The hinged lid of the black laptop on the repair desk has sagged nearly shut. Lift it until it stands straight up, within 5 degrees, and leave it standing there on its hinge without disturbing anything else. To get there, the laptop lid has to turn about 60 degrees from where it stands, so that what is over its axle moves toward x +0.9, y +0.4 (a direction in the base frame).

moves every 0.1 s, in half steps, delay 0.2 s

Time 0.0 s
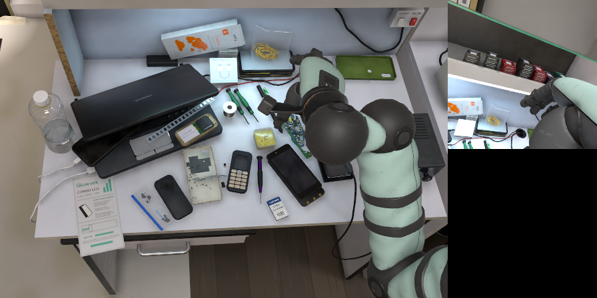C561 R541662366482593533532474591096t515488623i526605624m505606625r484606622l460602603e581673291

hold
Rt507504501i500503499m500501500
Rt537527501i501509496m500509499r500504499
Rt558557487i503525486m500522495r499514495l499505497
Rt552582467i504532477m500539482r497528485l498510493
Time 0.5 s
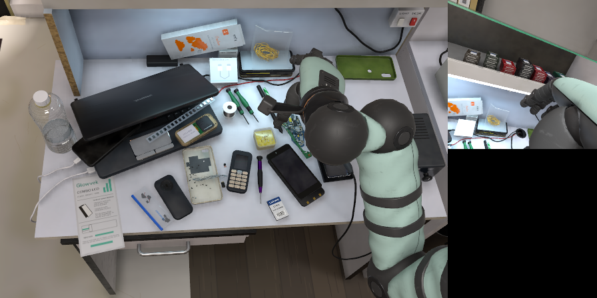C561 R541662366482593533532474591096t516489623i526606624m505606625r484606622l460602603e581673291

Rt512589453i504530475m500536479r497531480l496517486
Rt487564463i502516485l496517484
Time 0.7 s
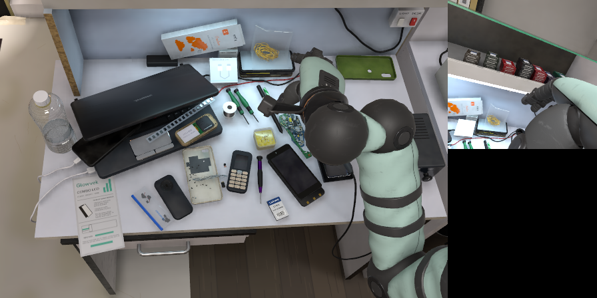C561 R541662366482593533532474591090t550510624i527614621m505616624r483611621l460603603e581673291

Ri501505495m500507493r499509492l498508492
Rt487510495i500502498m500499501r500503497l499502497
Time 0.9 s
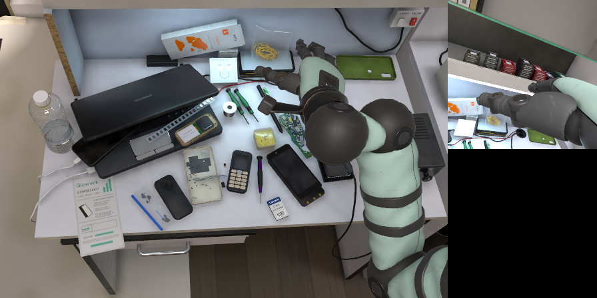C561 R541662366482593533532474591056t581568595i529635606m505643611r481632609l458612597e581673291

Rt494498506i499493507m500473517r501489509l500498502
Rt491489513i498482514m500417515r506441520l506474515
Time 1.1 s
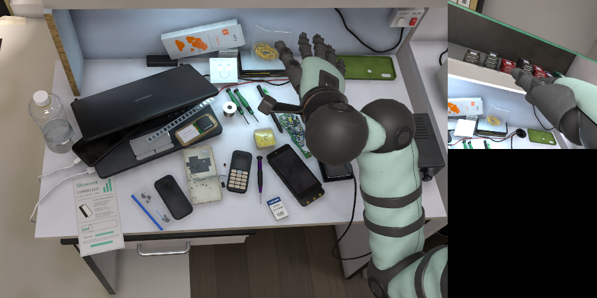C561 R541662366482593533532474591032t564599577i530640601m505651604r480641601l456621587e581673291

Rt484483516i497476517m500394474r509402493l514434507
Rt477483512i498483511m500420446r507411452l516420472
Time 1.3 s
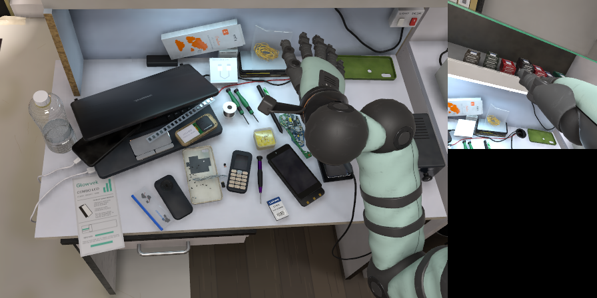C561 R541662366482593533532474591027t559600577i530640602m505645609r480640602l457618590e581673291

Rt481487506i499490505r503453439l511445450
Rt489494501i499492504
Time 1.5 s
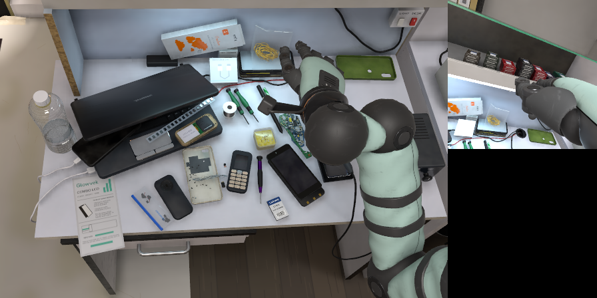C561 R541662366482593533532474591000t548589590i528621616m505553606r488562613l467572605e581673291

Rt497496501m500500493
Rt499498501m500501494r500501496l500501495
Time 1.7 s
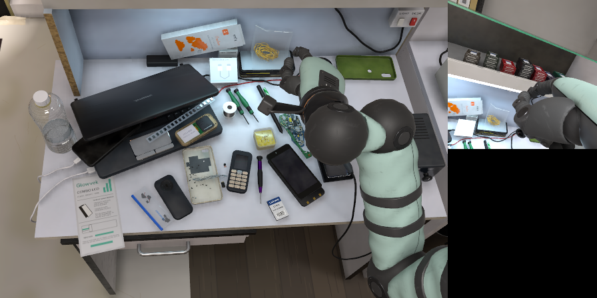C561 R541662366482593533532474591000t537582594i527616618m505540574r489537572l474536572e581673291

R500504496496498500500r500500499
R499512491491496501500
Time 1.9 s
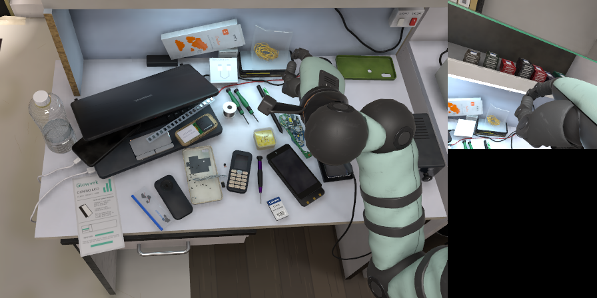C561 R541662366482593533532474591000t534580593i527612621m505540568r489537560l473536556e581673291

R501520487486492503500
R503528484483486504500
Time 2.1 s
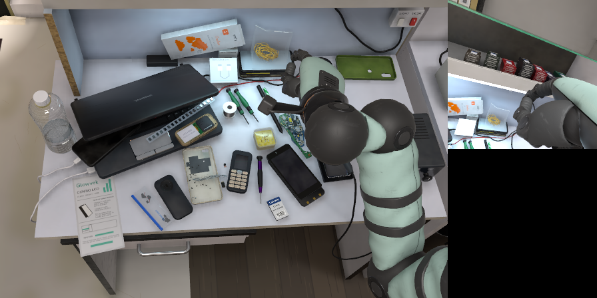C561 R541662365482593532532475592000t533578594i526610621m505541564r489538559l473536554e581673291

R504532486486478503500
R505536493490472502500
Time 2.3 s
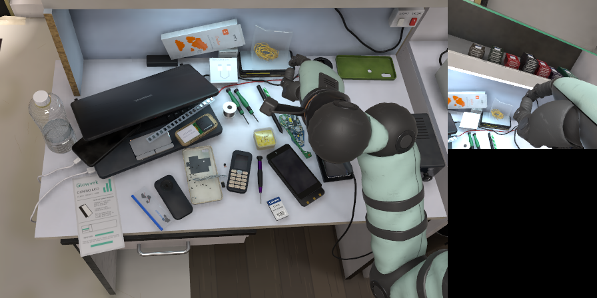C561 R540664364480594526529480594000t533578595i526610621m505541564r489537559l473536554e582674289

R505536498497470503500
R505536498503470503500
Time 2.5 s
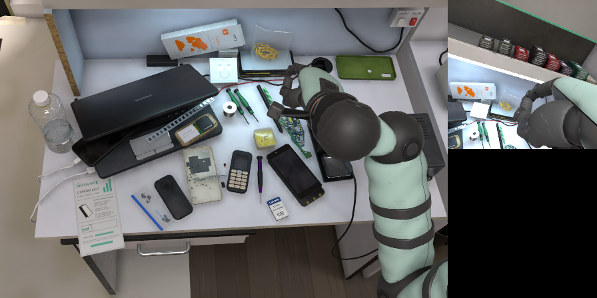C561 R541668362477596519522486597000t533578595i526610621m505541564r489537559l473536554e585675286

R504538495505470504500
R501538492507468505500
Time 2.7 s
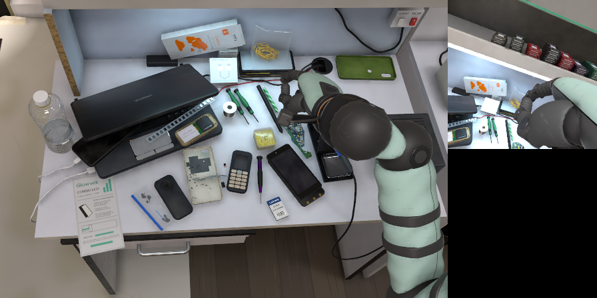C561 R541672362475596514511488599000t533578595i526610621m505541564r489537559l473536554e588676281

R495538487509468510500e519504441
R494538484510470513500
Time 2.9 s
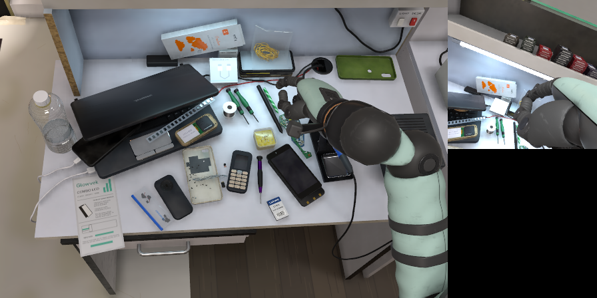C561 R541676361472595512499487599000t533578595i526610621m505541564r489537559l473536554e591677276

R490540478513472514500
R485542479518476519500
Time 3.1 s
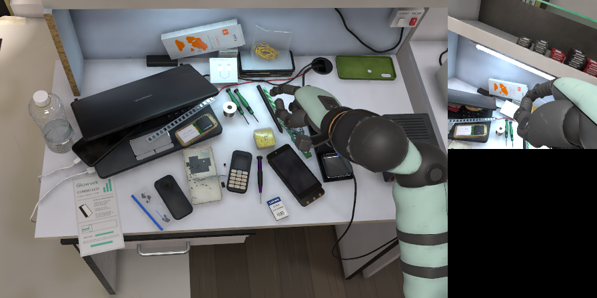C561 R541681360467594511487484598000t533578595i526610621m505541564r489537559l473536554e593678269

R485550479520488519500
R491558485522500516500
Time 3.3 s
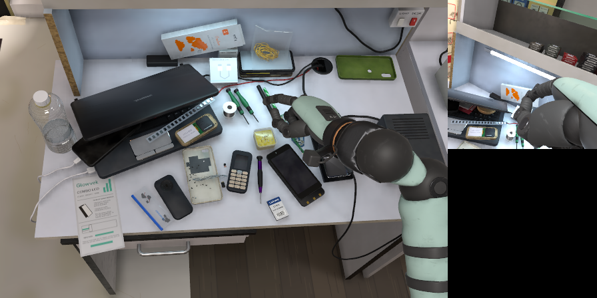C561 R539685358461591512477478595000t533578595i526610621m505541564r489537559l473536554e594677262

R495566487522506509500
R499578482527508503500
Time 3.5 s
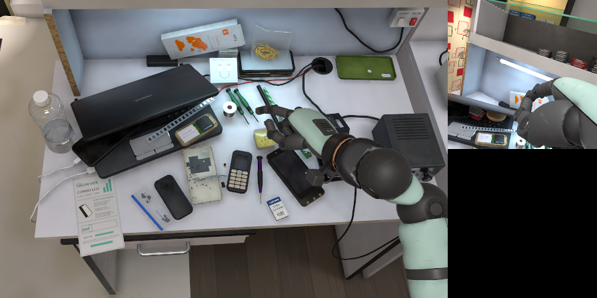C561 R537692355452586517474467591000t533578595i526610621m505541564r489537559l473536554e597676247

R501588477530510495500
R498582469532506492500
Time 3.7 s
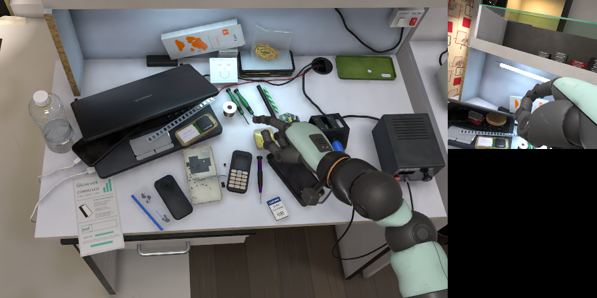C561 R536697354451584523476461589000t533578595i526610621m505541564r489537559l473536554e599675244

R487568469534500491500
R480562465535496493500
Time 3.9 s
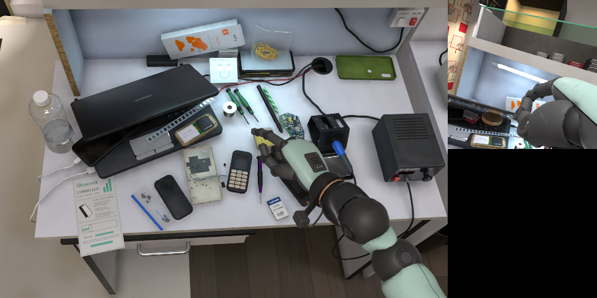C561 R536709352454581537478449583000t533578595i526610621m505541564r489537559l473536554e608672238

R479560463533494494500
R484560467530494491500
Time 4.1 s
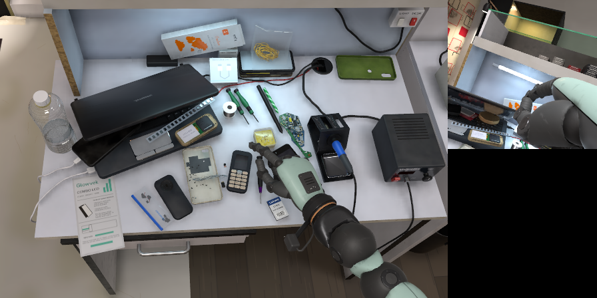C561 R535714349456578545477442578000t533578595i526610621m505541564r489537559l473536554e611672239

R489558474528494490500
R494544478522496490500
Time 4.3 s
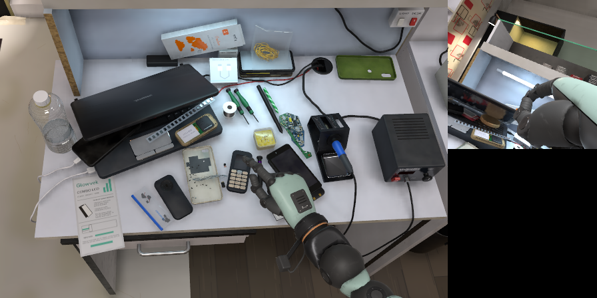C561 R533720345456572553473433569000t533578595i526610621m505541564r489537559l473536554e616672243

R497528486512498492500
R500514494506500496500
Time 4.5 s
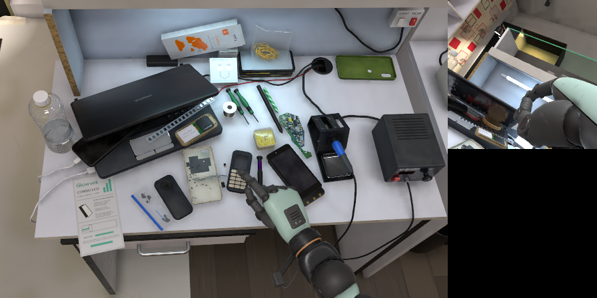C561 R532728342458567561468426559000t533578595i526610621m505541564r489537559l473536554e617673250

R501504498
hold
